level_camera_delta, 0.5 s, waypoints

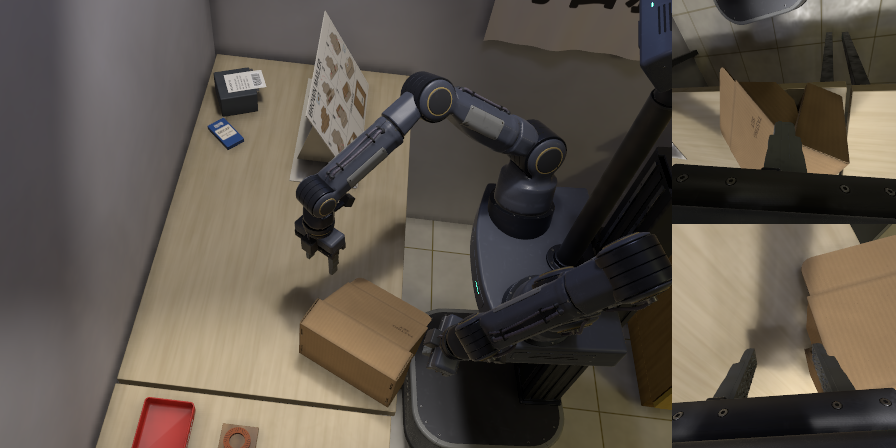R 43 1322 839, 8 99 -7, 75 -11 -65, 60. L 273 1309 614, -23 93 30, -34 21 -92, 0. Base. Camera 1485, 5 81 58, 100 -6 0

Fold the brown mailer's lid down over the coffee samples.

R500500499 L484584452514517514500 B500500500
